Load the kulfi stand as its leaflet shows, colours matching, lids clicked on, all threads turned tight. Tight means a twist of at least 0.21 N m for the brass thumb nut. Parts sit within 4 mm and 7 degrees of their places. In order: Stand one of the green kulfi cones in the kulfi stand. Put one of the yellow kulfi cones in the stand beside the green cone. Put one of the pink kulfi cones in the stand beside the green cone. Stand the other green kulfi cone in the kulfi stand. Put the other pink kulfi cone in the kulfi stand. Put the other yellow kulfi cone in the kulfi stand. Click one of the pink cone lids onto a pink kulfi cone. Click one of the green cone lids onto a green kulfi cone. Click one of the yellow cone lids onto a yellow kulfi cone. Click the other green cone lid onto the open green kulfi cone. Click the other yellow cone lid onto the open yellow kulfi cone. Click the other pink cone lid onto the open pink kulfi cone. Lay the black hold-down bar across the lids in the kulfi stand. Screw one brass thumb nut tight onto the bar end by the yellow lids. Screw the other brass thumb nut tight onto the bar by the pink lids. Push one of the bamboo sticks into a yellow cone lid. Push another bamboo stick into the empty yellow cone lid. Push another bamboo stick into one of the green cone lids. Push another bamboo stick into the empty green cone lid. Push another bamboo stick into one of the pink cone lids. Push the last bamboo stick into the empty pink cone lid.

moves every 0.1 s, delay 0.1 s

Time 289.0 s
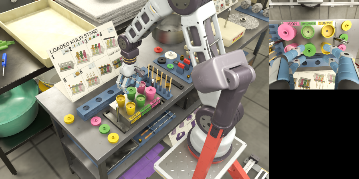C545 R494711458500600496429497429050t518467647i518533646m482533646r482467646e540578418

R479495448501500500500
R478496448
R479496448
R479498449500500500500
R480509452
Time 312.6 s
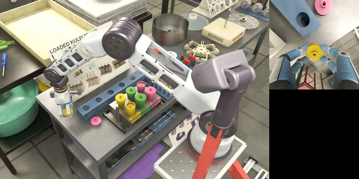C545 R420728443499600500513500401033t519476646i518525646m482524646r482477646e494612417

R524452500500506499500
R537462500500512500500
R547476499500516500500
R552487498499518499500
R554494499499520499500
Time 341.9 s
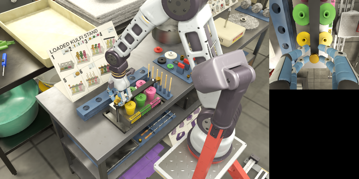C545 R485714443500600500572500430022t519480646i518519647m482520646r482480647e535578412

R500503500
Rr500507498
hold
R501501500500503499500
R502501497500522499500
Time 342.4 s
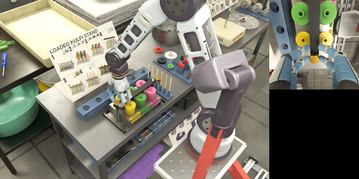C545 R485714442500600500571500429022t519480646i518519647m482520646r482481646e535578413

R504501495500544500500
R504501493500555500500
R502501492500558499500m500491498
R500501492500558499500
R498501492500558500500
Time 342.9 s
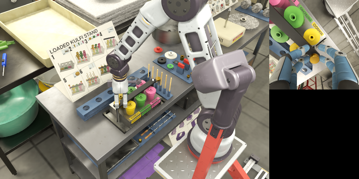C545 R486714439500600500498500400022t519480646i518519647m482520647r482481646e536577411

R496501493500558500500
R495501493500558499500r500506499
R494501495500558499500m500490498
R493501496500558500500
R492501498500558500500m500489497r500505499
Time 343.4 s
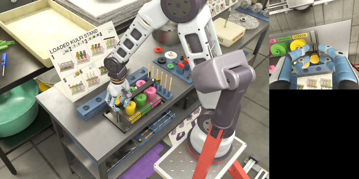C545 R484715435500600500409500459022t519480646i518519647m482521647r482481647e535577409

R491501499499558500500
R491501501499558500500
R492501503500558500500m500489497
R493501504500558500500
R494501506500558500500
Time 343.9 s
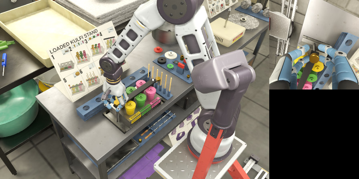C545 R479715436500600500418500557022t519480646i518519647m482520647r482480647e532579410

R495501507500558500500
R497501508500558500500r500506498
R499501508499558500500
R500501508499558500500m500490497
R502501508500558499500
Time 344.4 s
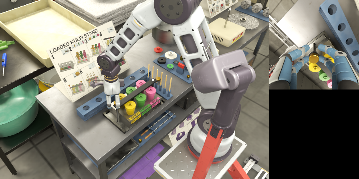C545 R477715440500600500506500600022t519480646i518519647m482519647r482479647e531580412

R504501508500558499500r500507498
R505501507500558500500m500491497
R506501506500558500500r500508498
R507500505500558500500
R508500504500558500500
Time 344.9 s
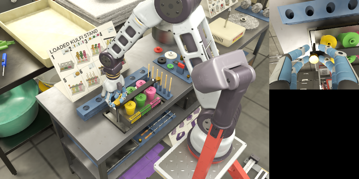C545 R479715443500600500584500554022t519480646i518519647m482519647r482479647e531580413

R508501502500557499500m500492497
R507501500500553499500t500498500i500503500m500494497r500507498
R505500500501533500500t500495500i500506500m500498497r500503498
Rt500495500m500499497r500501498
Rm500500498r500501498
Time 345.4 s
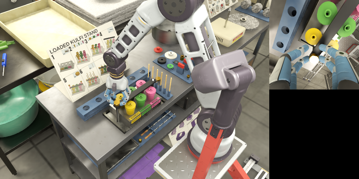C545 R483715444499600500597501477031t519476646i518523647m482520645r482479646e533579413

Rm500500499r500500499
Rm500501500
R500500500m500502501r500499500
R499500500499496500500m500503501
R497499498500477500500m500503502r500498501
R494498496500456500500m500503501r500498501
R494498494500445500500m500502501r500498501
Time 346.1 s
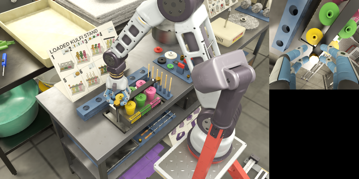C545 R482715443500600500600500499034t519475646i518525647m482524646r482477646e533579413

R496499494500443500500
R499499494500443500500
R501500494500443500500
R503500495500442500500
R503500496500442501500t500501500i500498500m500498500r500501500
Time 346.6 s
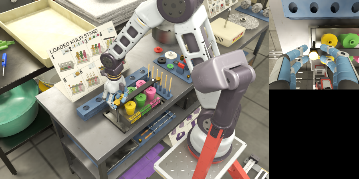C545 R481714440500600500553500585034t519475646i518525647m482525647r482476646e533579411

R502500498500443501500t500505500i500495500m500495500r500505500
R501500500500443500500i500495500
R500499501500443500500t500505500i500495500m500495500r500505500
R500499500500443500500t500502499i500497499m500497499r500503499
R500500500500443500500t500506498i500490497m500490497r500509497
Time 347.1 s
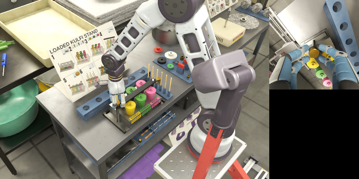C545 R482714439500600500454500589023t519481646i518519647m482520646r482481646e534578411

R500500500500442500500t499500500i500499500m500499500r500501500
R500500500500442500500t500504499i500493498m500493498r500506498
R500500500500443500500t500508498i500488496m500489496r500512496
R499500500500443500500t500499501i500503501m500503501r500497501
R500500500500443500500
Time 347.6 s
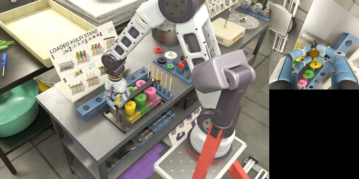C545 R481714439500600500400500507008t518488644i518512644m482510643r482490643e533578411

R501500500500442500500t500494503i500508503m500510504r500490504
R500500500500442500500t500498501i500504501m500504502r500495502
R500500500500443500500i500501500r500499500
R500500500500443500500
R500500500500443500500r500501500
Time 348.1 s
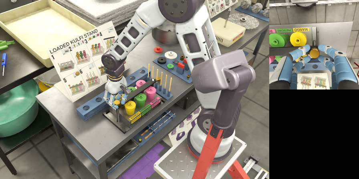C545 R482714439500600500443500418020t518482647i518519647m482518647r482482647e534578411

R500500500500443500500t500502500i500498500m500497499r500502500
R500500500500442500500t500506500i500495500m500494499r500504500
R500500500500442500500r500505500
R500500500500443500500t500506500i500495500m500495500r500505500
R500500500500447500500i500495500m500496500r500505500
